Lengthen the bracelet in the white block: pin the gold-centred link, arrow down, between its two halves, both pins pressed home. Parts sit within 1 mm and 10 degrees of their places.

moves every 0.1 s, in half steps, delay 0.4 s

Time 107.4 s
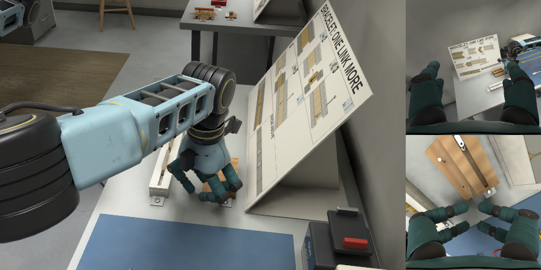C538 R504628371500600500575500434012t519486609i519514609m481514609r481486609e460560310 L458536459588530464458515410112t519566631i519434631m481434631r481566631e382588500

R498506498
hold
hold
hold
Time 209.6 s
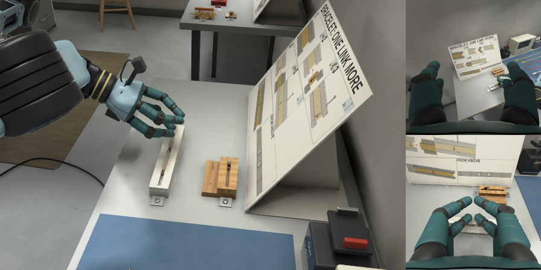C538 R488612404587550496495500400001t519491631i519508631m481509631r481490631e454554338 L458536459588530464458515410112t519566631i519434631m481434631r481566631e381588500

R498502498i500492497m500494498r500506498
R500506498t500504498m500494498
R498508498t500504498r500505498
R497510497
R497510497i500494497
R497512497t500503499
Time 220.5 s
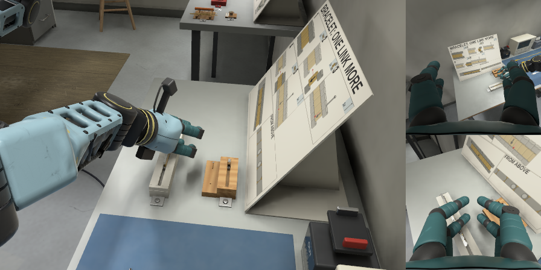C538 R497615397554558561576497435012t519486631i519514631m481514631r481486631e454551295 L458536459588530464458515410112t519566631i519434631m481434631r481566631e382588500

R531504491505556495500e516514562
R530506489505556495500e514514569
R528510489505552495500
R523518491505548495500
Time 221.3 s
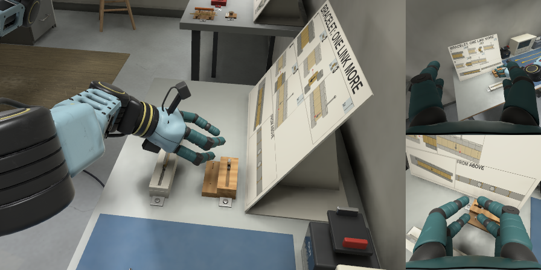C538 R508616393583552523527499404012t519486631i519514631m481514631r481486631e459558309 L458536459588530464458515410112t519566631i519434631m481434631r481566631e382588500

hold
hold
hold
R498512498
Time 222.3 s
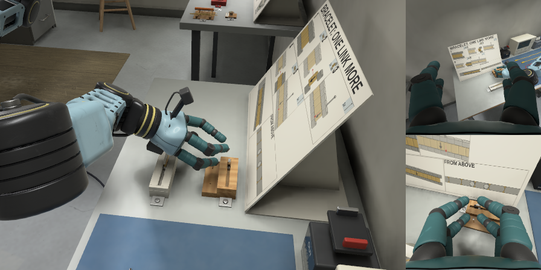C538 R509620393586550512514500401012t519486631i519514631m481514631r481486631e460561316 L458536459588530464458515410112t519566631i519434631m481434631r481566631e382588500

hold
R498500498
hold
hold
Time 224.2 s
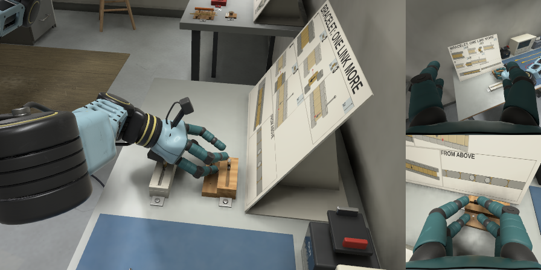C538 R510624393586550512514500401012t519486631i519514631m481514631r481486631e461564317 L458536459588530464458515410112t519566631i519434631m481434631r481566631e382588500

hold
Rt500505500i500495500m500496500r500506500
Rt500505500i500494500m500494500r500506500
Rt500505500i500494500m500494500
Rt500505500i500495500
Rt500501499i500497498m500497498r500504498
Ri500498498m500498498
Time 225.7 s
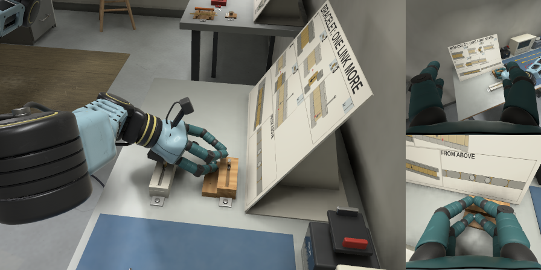C538 R510624393586550512514500401000t519493631i519507631m481509631r481494631e461564317 L458536459588530464458515410112t519566631i519434631m481434631r481566631e382588500

R494460499502464498500
R490458502502454498500
R485460506502450498500
R478466511502448498500e484476438
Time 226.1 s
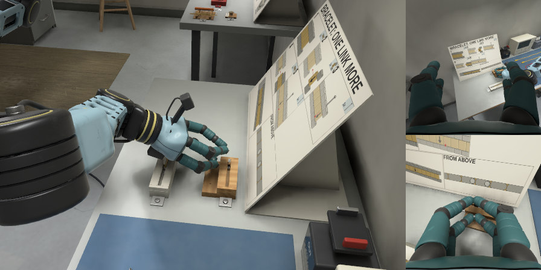C538 R510621393585550515517500401000t519493631i519507631m481509631r481494631e460562316 L458536459588530464458515410112t519566631i519434631m481434631r481566631e382588500

R471474515502446500500
R465484518502446500500
R464490521502446500500
R464496521502446500500
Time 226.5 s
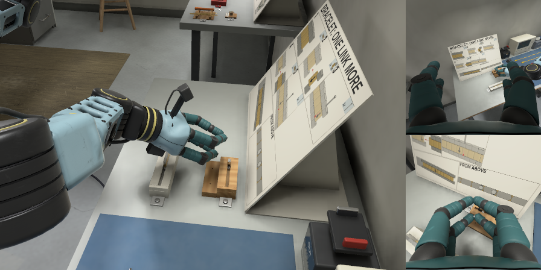C538 R508615394580549534539500408000t519493631i519507631m481509631r481494631e459558306 L458536459588530463458515410112t519566631i519434631m481434631r481566631e382588500

R462498521502446500500e493520459
R462498521502446500500e495530458
R462498521503446497500e496532464
R464498521503446497500e498526474
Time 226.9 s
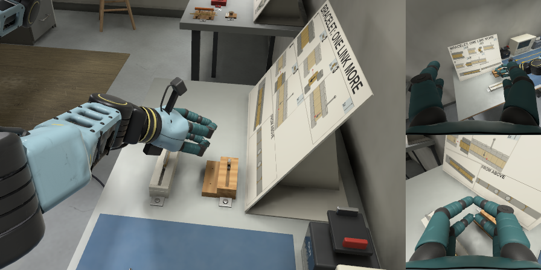C538 R503613398568549555563500423000t519493631i519507631m481509631r481494631e457556298 L458536459588530463458515410112t519566631i519434631m481434631r481566631e382588500

R464500523504446499500e498504490
R464500523504446499500e498480509
R464500523504446499500
R464498523503448497500
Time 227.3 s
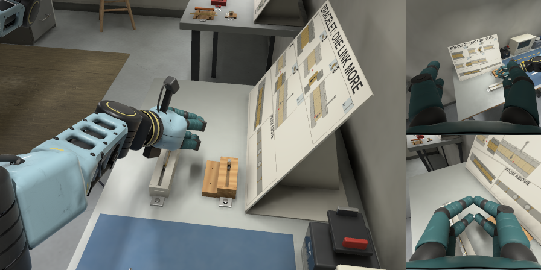C538 R497613402550548572582500443000t519493631i519507631m481509631r481494631e456559292 L458536459588530464458515410112t519566631i519434631m481434631r481566631e382588500

R466496520502452500500
R476496514500464500500
R487498505
hold
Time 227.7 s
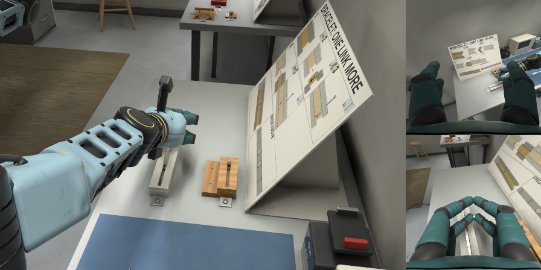C538 R491613406527546584595500469000t519493631i519507631m481509631r481494631e455558291 L458536459588530464458515410112t519566631i519434631m481434631r481566631e382588500

hold
hold
hold
R498498498
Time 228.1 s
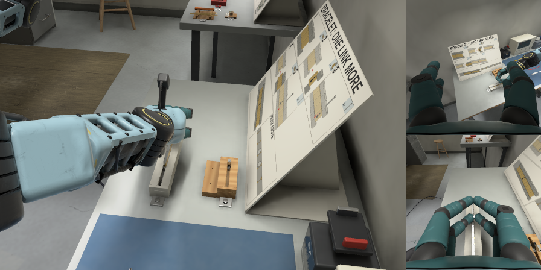C538 R487613408511546588599500487000t519493631i519507631m481509631r481494631e454550298 L458536459588530464458515410112t519566631i519434631m481434631r481566631e382588500

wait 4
R494504485
R492508475
R491510469
R492510473
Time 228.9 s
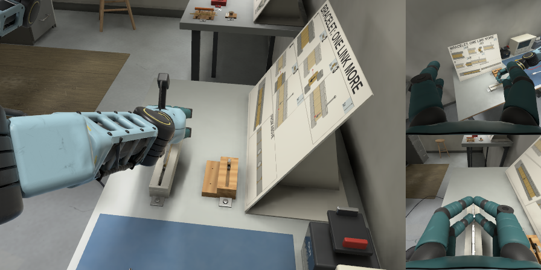C538 R487613408511546588599500488000t519493631i519507631m481509631r481494631e454549299 L458536459588530464458515410112t519566631i519434631m481434631r481566631e382588500

R494510483
R496508491
R497508497
R499506496
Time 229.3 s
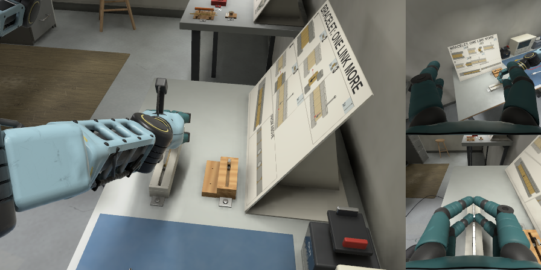C538 R486614405511546588599500488000t519493631i519507631m481509631r481494631e454550296 L458536459588530464458515410112t519566631i519434631m481434631r481566631e382588500

R499506496
R499506496
R498504498
hold
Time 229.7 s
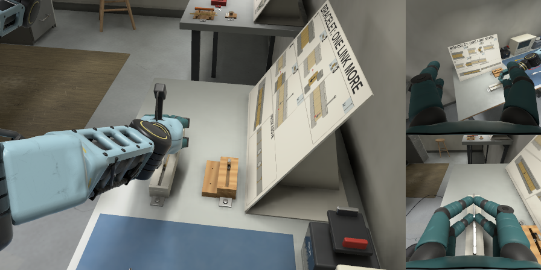C538 R486615404511546588599500488000t519493631i519507631m481509631r481494631e454551294 L458536459588530464458515410112t519566631i519434631m481434631r481566631e382588500

hold
hold
R498502498
hold
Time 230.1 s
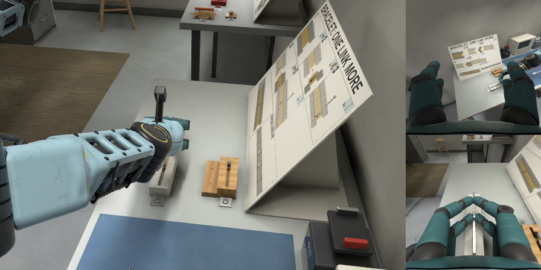C538 R486616404511546588599500488000t519493631i519507631m481509631r481494631e454552294 L458536459588530464458515410112t519566631i519434631m481434631r481566631e382588500

R500504498
R499504496
hold
hold
R498500498
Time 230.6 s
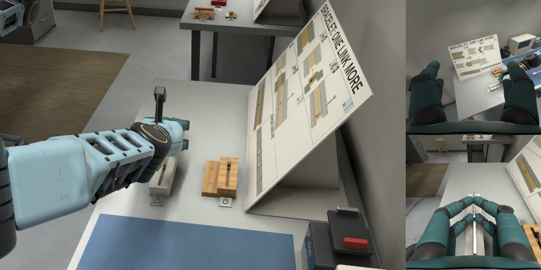C538 R486617404511546588599500488000t519493631i519507631m481509631r481494631e454553294 L458536459588530464458515410112t519566631i519434631m481434631r481566631e382588500

hold
hold
hold
hold
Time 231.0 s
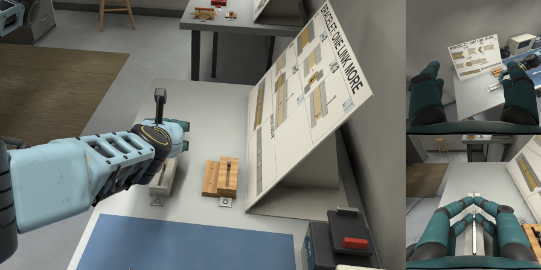C538 R486617404511546588599500488000t519493631i519507631m481509631r481494631e454553294 L458536459588530464458515410112t519566631i519434631m481434631r481566631e382588500

hold
hold
R500500498
hold
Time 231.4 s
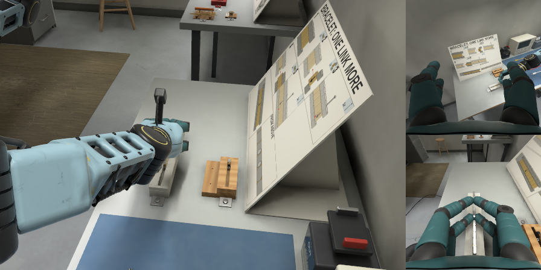C538 R486617404511546588599500488000t519493631i519507631m481509631r481494631e455553294 L458536459588530464458515410112t519566631i519434631m481434631r481566631e382588500

hold
hold
Rt500499500i500501500m500501500r500499500
hold
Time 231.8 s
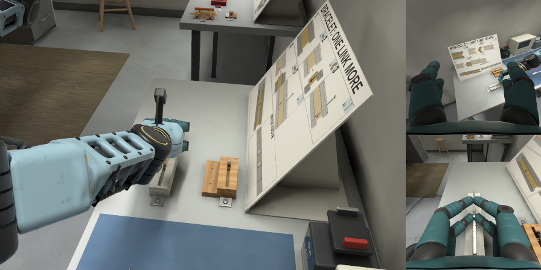C538 R486617404511546588599500488000t519493631i519507631m481509631r481494631e455553294 L458536459588530464458515410112t519566631i519434631m481434631r481566631e382588500

hold
Rt500499500i500501500m500501500r500499500
Rt500499500
hold
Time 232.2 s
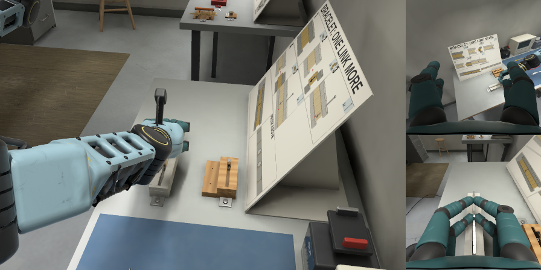C538 R486617404511546588599500488000t519493631i519507631m481509631r481494631e455553294 L458536459588530464458515410112t519566631i519434631m481434631r481566631e382588500

Rt500499500i500501500r500499500
Rt500498500
hold
Ri500501500r500499500
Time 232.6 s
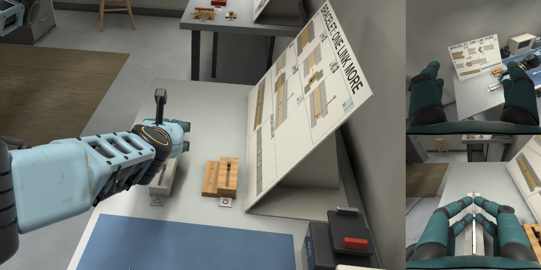C538 R486617404511546588599500488001t519491631i519508631m481511631r481493631e455554294 L458536459588530464458515410112t519566631i519434631m481434631r481566631e382588500

hold
Ri500501500
Ri500501500r500499500
Ri500501500
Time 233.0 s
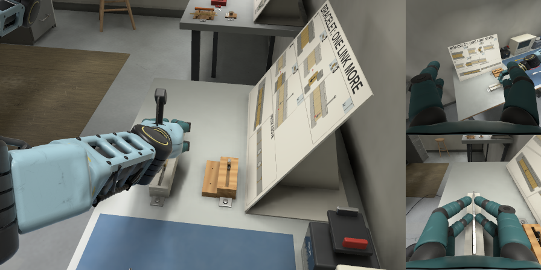C538 R486617404511546588599500488004t519489631i519510631m481511631r481491631e455554294 L458536459588530464458515410112t519566631i519434631m481434631r481566631e382588500

Rt500497500i500504500m500503500r500495500
hold
hold
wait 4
R497492497
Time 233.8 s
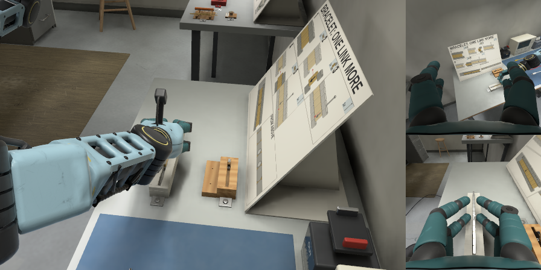C538 R486617404511546588599500488011t519487631i519514631m481513631r481487631e455554294 L458536459588530464458515410112t519566631i519434631m481434631r481566631e382588500

R497484497
R502474498
R505470497
R505476497
R503484497
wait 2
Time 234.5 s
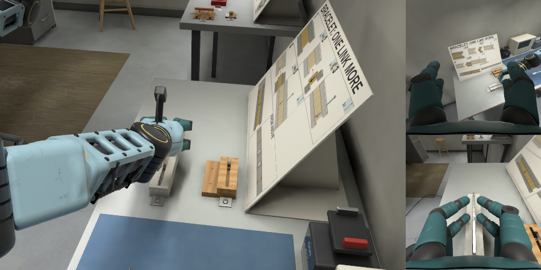C538 R486616404511546588599500488011t519486631i519514631m481514631r481486631e454552294 L458536459588530464458515410112t519566631i519434631m481434631r481566631e382588500

hold
hold
R498498498502514500500t500504500i500495500m500494500r500506500
R496498501500530500500
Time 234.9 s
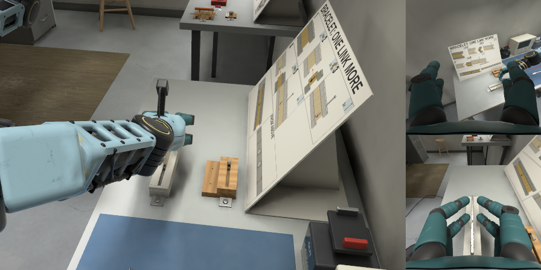C538 R487613404511546588599500488011t519486631i519514631m481514631r481486631e453549295 L458536459588530464458515410112t519566631i519434631m481434631r481566631e382588500

R496500499500542500500t500504500
R495498495498548500500t500504500i500495500m500494499r500506499
R496498493498550500500t500504500i500495500
R499496494498552500500t500504500i500495500m500496500r500504500
R499494496500552500500t500501500i500498499m500497499r500503499
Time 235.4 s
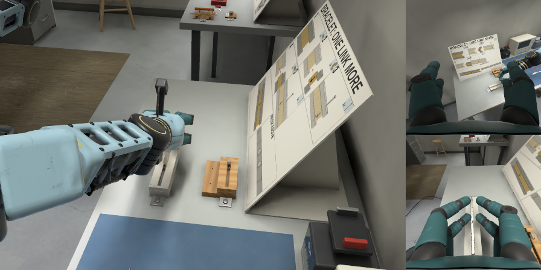C538 R487613404516546587598500482006t519489631i519511631m481510632r481489631e453551293 L458536459588530464458515410112t519566631i519434631m481434631r481566631e382588500

R499494496500552500500t500505498i500492496m500491496r500509496
R499494496502552500500t500504498i500494497m500493497r500507497
R497494497502552500500e519518547
R498496498500552500500t500503499
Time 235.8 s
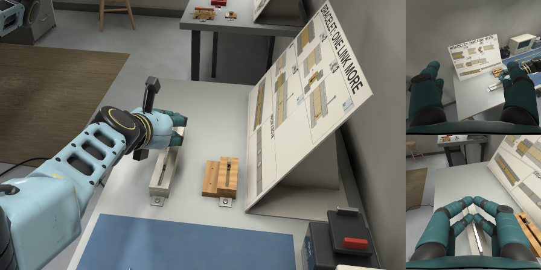C538 R487613404537548580591500458000t519493631i519507631m481507631r481493631e455565287 L458536459588530464458515410112t519566631i519434631m481434631r481566631e382588500

R496496499500552500500i500495498
R496496501500552500500
R496498499500552500500
R496498499498552500500i500496498m500494497r500506497
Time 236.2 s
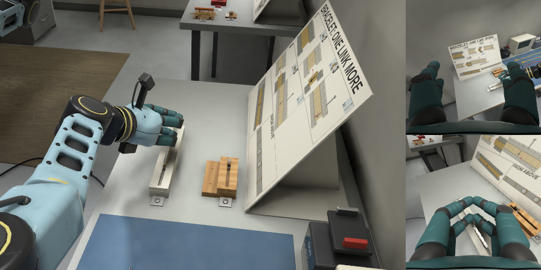C538 R488612403557548567576500435000t519494631i519506631m481506631r481494631e458572291 L458536459588530464458515410112t519566631i519434631m481434631r481566631e382588500

R498498498498552500500
R496500499498552500500t500502498r500505497
R496500499498552500500t500502499m500495498r500505498e503494592
R496500499498552500500e497478593
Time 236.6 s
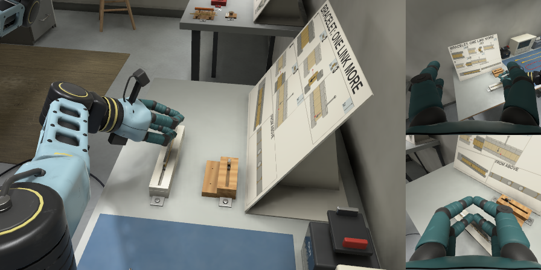C538 R488612403572548549556501417000t519493631i519506631m481506631r481494631e461573301 L458536459588530464458515410112t519566631i519434631m481434631r481566631e381588500

R496500499498552500500m500495498r500505498e492466590
R496500499498552500500e486466591
R496498499498550500500e484470582
R498498498498536500500
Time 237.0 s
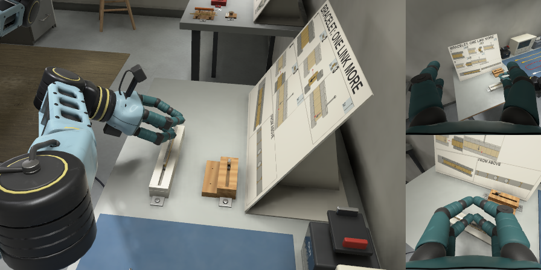C538 R488612402583549527531501405000t519493630i519506631m481506631r481494631e462574314 L458536459588530464458515410112t519566631i519434631m481434631r481566631e382588500

Rm500496498
hold
R497498497t500502499
Rr500504498
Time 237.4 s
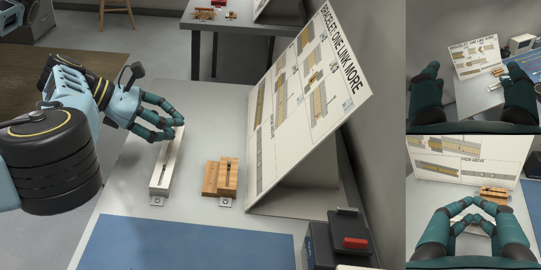C538 R488612402587550503504500400000t519493631i519506631m481506631r481494631e460569327 L458536459588530464458515410112t519566631i519434631m481434631r481566631e382588500

hold
hold
R500502498e497490505
R500506498e497488505
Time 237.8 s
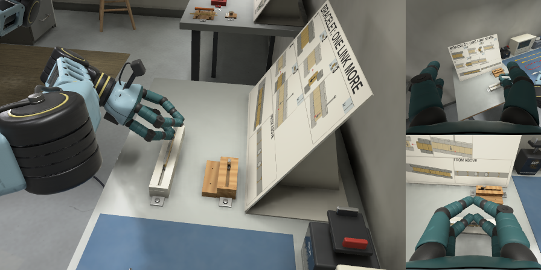C538 R488612401586550495495499400000t519493631i519506631m481506631r481494631e459568332 L458536459588530464458515410112t519566631i519434631m481434631r481566631e382588500

R499508496m500496498e495484507
R497510497e495484507
R497510497e495484507
R497510497i500497498e494484510
R498510498e494484510
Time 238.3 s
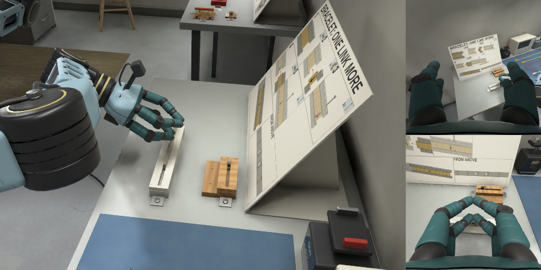C538 R488613401586550495495499400000t519493631i519506631m481506631r481493631e459567332 L458536459588530464458515410112t519566631i519434631m481434631r481566631e382588500

R498510498e494486510
R498512498m500496498r500503498e496492509
R500512498
R499512496
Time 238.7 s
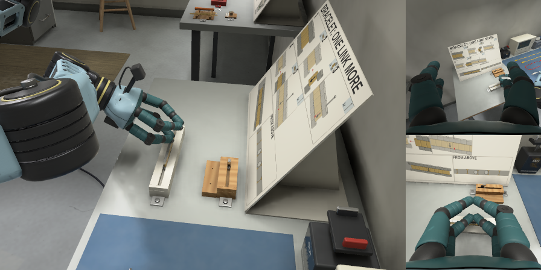C538 R488614401587550495495499400000t519493631i519506630m481506631r481494631e459565333 L458536459588530464458515410112t519566631i519434631m481434631r481566631e382588500

R499512496
R497512497m500497498
R498514498
R498516498
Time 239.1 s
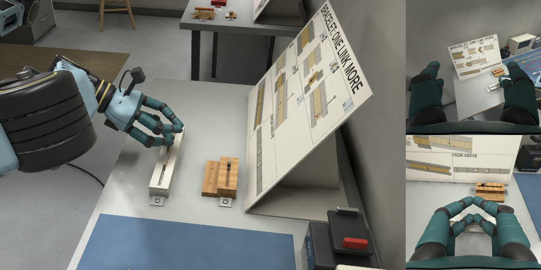C538 R488616401586550495495499400000t519493631i519506630m481506631r481494630e458563334 L458536459588530464458515410112t519566631i519434631m481434631r481566631e382588500

R500516498
R500514498i500496499
hold
R497506497500500500500
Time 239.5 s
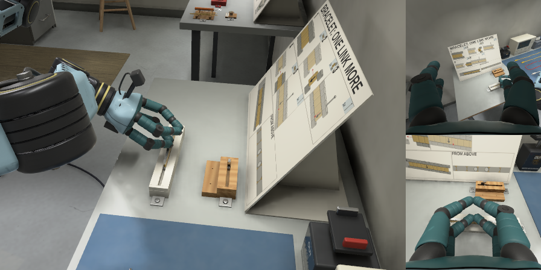C538 R488617401587550495495499400000t519493631i519506630m481507630r481495629e458563334 L457536459588530464458515410112t519566631i519434631m481434631r481566631e382588500

Rm500497499r500502499
R500506498
hold
Rt500501499i500497498m500498499r500501499
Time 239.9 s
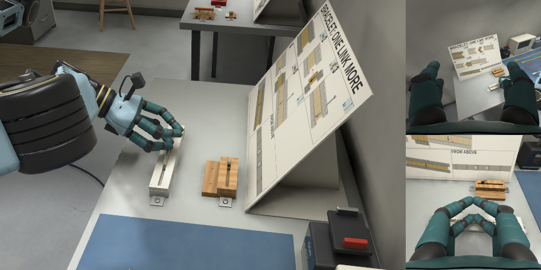C538 R488618401587550495495499400000t519493631i519506630m481507630r481494629e458564334 L457536459588530464458515410112t519566631i519434631m481434631r481566631e382588500

R498498498t500493501i500505500m500507501r500492502
R498488498500500500500t500478501i500521501m500523502r500476503
R489468498501500496500t500471501i500532501m500534501r500465502
R480448501500500492500t500474499m500532500r500466500
R452434505501500485500t500486499m500519499r500478499e477448526
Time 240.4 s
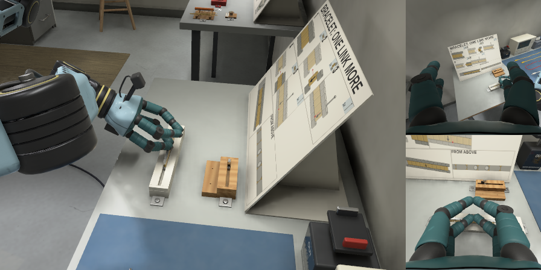C538 R488618401587550495495500400000t519493631i519506631m481507630r481494629e458564334 L457536459588530464458515410112t519566631i519434631m481434631r481566631e382588500

R428432508499500480500m500507499r500492499e465434543
R422440508499500480500m500501500r500499500e456430551
R428454506498502482500m500499500r500502500e459444546
R451470503e473468533
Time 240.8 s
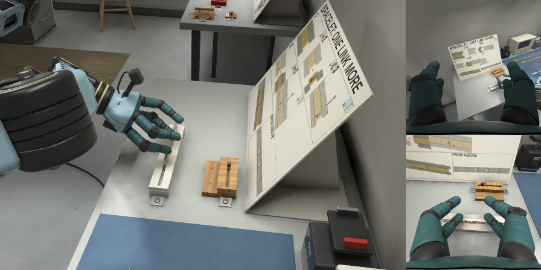C538 R487615401587549495495500400048t519467632i519531632m481534632r481467632e458562334 L458536459588530464458515410112t519566631i519434631m481434631r481566631e382588500

Rm500499500r500502500
R487494499m500499500
hold
Rm500498500r500502500
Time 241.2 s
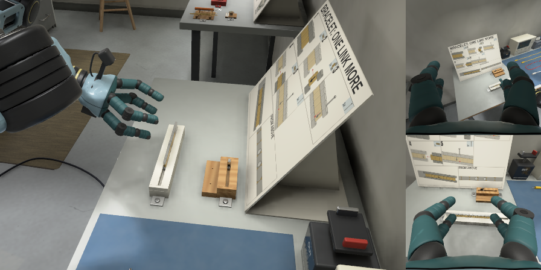C538 R476605403592540496495500400060t519462631i519538631m481540631r481459631e452552340 L457536459588530464458515410112t519566631i519434631m481434631r481566631e382588500

hold
hold
hold
hold
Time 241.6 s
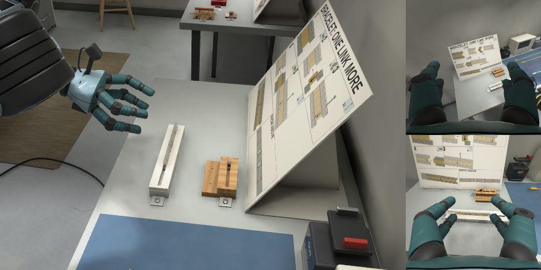C538 R473603403592538495494500400060t519462631i519538631m481540631r481460631e450550342 L458536459588530464458515410112t519566631i519434631m481434631r481566631e382588500

hold
hold
hold
hold
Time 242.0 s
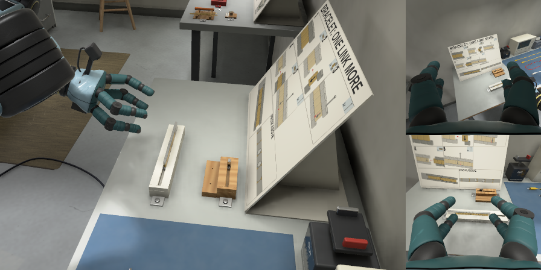C538 R473603403592538495494500400060t519462631i519538631m481538631r481462631e450550343 L458536459588530464458515410112t519566631i519434631m481434631r481566631e382588500

hold
hold
hold
hold
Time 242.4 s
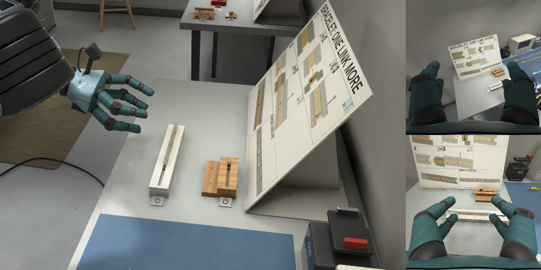C538 R473603403592538495494500400060t519462631i519538631m481538631r481462631e450550343 L458536459588530464458515410112t519566631i519434631m481434631r481566631e382588500

done
